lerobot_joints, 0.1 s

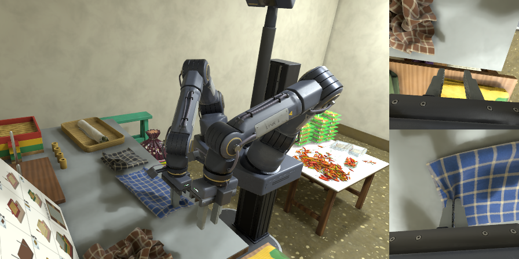R joints -43 67 -9 70 -9 57 44, 474 135 794, 0 -1 -100, 1 -100 1, 2. L joints 32 32 29 81 -37 67 -84, 527 362 913, 9 0 -100, -100 0 -9, 34. Torso joints 446. Base. Camera 904 759 1390, -57 -72 -39, -80 59 7
{"right_j1.pos": -43.3, "right_j2.pos": 67.4, "right_j3.pos": -9.3, "right_j4.pos": 69.8, "right_j5.pos": -8.7, "right_j6.pos": 56.7, "right_j7.pos": 43.9, "right_grip.pos": 2, "left_j1.pos": 32.3, "left_j2.pos": 31.6, "left_j3.pos": 29.4, "left_j4.pos": 81.5, "left_j5.pos": -37.3, "left_j6.pos": 66.6, "left_j7.pos": -84.3, "left_grip.pos": 31, "t1.pos": 445.7, "forward.pos": 0.0, "left.pos": 0.0, "turn_left.pos": 0.0}

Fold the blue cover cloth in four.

{"right_j1.pos": -43.3, "right_j2.pos": 67.6, "right_j3.pos": -9.3, "right_j4.pos": 69.7, "right_j5.pos": -8.7, "right_j6.pos": 56.6, "right_j7.pos": 43.9, "right_grip.pos": 0, "left_j1.pos": 32.3, "left_j2.pos": 31.6, "left_j3.pos": 29.4, "left_j4.pos": 81.4, "left_j5.pos": -37.3, "left_j6.pos": 66.7, "left_j7.pos": -84.3, "left_grip.pos": 31, "t1.pos": 445.5, "forward.pos": 0.1, "left.pos": -0.1, "turn_left.pos": 0.0}
